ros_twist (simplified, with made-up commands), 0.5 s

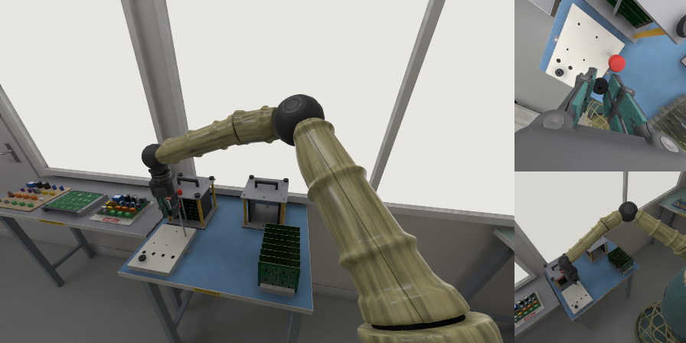R 793 149 1061, 0 0 -100, -16 -99 0, 23. Base. Camera 138 -24 1555, 85 -23 -48, -26 -97 0

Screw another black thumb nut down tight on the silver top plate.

twist: {linear: {x: 0.017, y: -0.096, z: 0.076}, angular: {x: 0.01, y: 0.00, z: 1.12}}
gripper: {position: 0.000}
cmd_vel: {linear: {x: 0.000, y: 0.000}, angular: {z: 0.000}}
